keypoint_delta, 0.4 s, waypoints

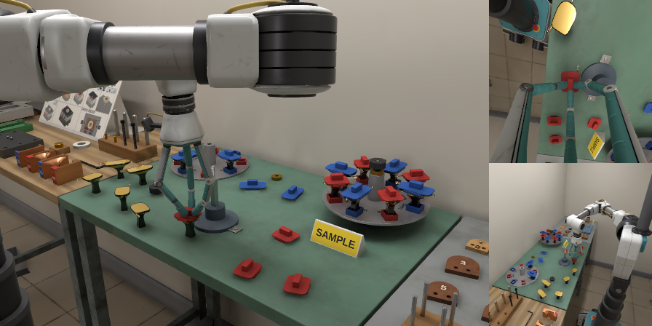R -119 431 858, 3 100 -2, 86 -2 51, 8, tips 0 -12 198, 8 6 199, -8 5 198. Base. Camera 496, -1 36 93, 100 3 0

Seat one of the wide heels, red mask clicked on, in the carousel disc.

R501435569504500507494500490t500513495i484489493m516491493 B500500500
